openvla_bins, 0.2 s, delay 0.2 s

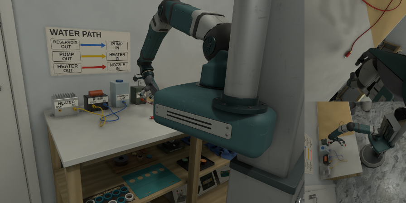R -22 1 974, -32 71 -62, 82 53 19, 16, tips 17 25 106, 17 69 108, 7 43 74. Base. Camera 338, 2 -97 -25

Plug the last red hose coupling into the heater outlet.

133 146 132 123 168 95 42 128 128 128 128 128 128 128 128 128 128 128 128
